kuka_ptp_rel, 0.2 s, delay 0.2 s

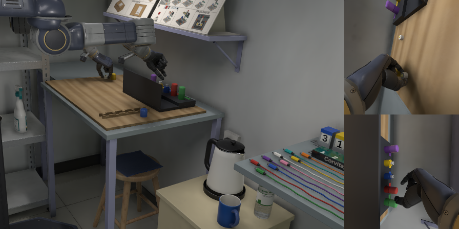R joints -1 92 -106 68 42 -56 30, 648 65 976, 51 -41 -76, 66 75 4, 24, tips 15 19 124, 15 75 125, 6 43 71, -10 40 62, -22 40 55. L joints 78 90 -116 81 97 -20 -41, 530 482 877, 23 36 -91, -84 54 0, 8, tips 15 -29 124, 16 -62 125, 6 -43 72, -10 -40 64, -21 -39 58. Torso joints 577. Base. Camera -171 -1325 1368, 51 79 -34, 85 -51 8

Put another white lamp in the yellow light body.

R: PTP_REL {A1 6.81, A2 2.71, A3 1.66, A4 10.19, A5 2.56, A6 -2.85, A7 3.41}
R: GRIP(25.1)
R: SET_ring({ring_x 0.0, ring_y -0.1, ring_z 1.3})
L: PTP_REL {A1 -5.15, A2 4.81, A3 -1.93, A4 2.34, A5 -5.81, A6 0.86, A7 13.37}
L: GRIP(0.0)
L: SET_middle({middle_x 0.0, middle_y -0.1, middle_z -1.2})
L: SET_ring({ring_x 0.0, ring_y -0.9, ring_z -0.3})
L: SET_little({little_x 0.0, little_y -1.1, little_z -0.9})
